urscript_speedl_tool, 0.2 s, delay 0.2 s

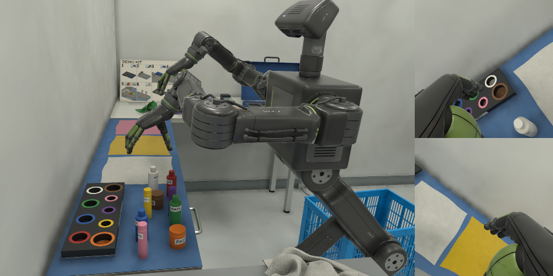R -110 258 1310, 0 100 0, -99 0 -17, 96, tips 15 -12 123, 21 106 124, 4 106 125, -13 107 122, -28 104 102. L -156 360 959, 0 100 0, 99 0 17, 96, tips 15 12 123, 21 -106 124, 4 -106 125, -13 -107 122, -28 -104 102. Base. Camera 1321, 2 32 95, 100 -5 0

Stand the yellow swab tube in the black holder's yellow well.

speedl(in_tool([-0.005, 0.011, 0.006, 0.01, 0.01, 0.00]), a=5) # right
rq_move(0) # right
set_thumb([0.000, 0.000, 0.000]) # right
set_index([0.000, 0.000, 0.000]) # right
set_middle([0.000, 0.000, 0.000]) # right
set_ring([0.000, 0.000, 0.000]) # right
set_little([0.000, 0.000, 0.000]) # right
speedl(in_tool([0.005, -0.010, 0.005, -0.01, -0.01, 0.00]), a=5) # left
rq_move(0) # left
set_thumb([0.000, 0.000, 0.000]) # left
set_index([0.000, 0.000, 0.000]) # left
set_middle([0.000, 0.000, 0.000]) # left
set_ring([0.000, 0.000, 0.000]) # left
set_little([0.000, 0.000, 0.000]) # left
set_base([0.002, -0.002, 0.00])
